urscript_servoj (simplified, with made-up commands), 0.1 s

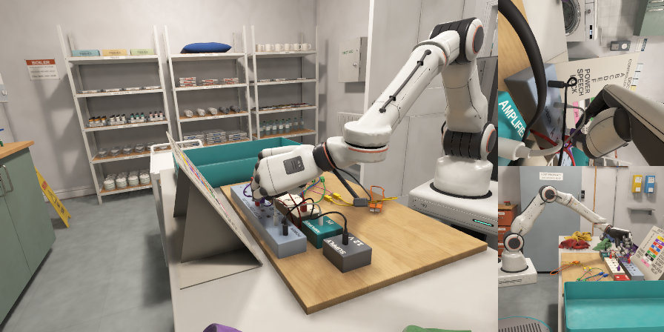R joints 0 31 92 -98 60 35, 741 -218 106, -14 -79 -60, 97 -23 8, 1, tips 23 50 176, 22 82 179, 9 64 88, -14 62 79, -31 60 72. Torso joints 390. Base. Camera 1134 312 388, -53 -80 -29, -82 57 -6
servoj([-0.0050, 0.5444, 1.6027, -1.7154, 1.0445, 0.6121])
rq_move(253)
set_thumb([0.023, 0.050, 0.176])
set_index([0.022, 0.082, 0.179])
set_middle([0.009, 0.064, 0.088])
set_ring([-0.014, 0.062, 0.079])
set_little([-0.031, 0.060, 0.072])
set_torso([0.390])
set_base([0.000, 0.000, 0.0000])

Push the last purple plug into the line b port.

servoj([0.0059, 0.5100, 1.6643, -1.7417, 0.9609, 0.6507])
rq_move(255)
set_thumb([0.024, 0.057, 0.174])
set_index([0.024, 0.072, 0.176])
set_base([0.000, 0.000, -0.0002])
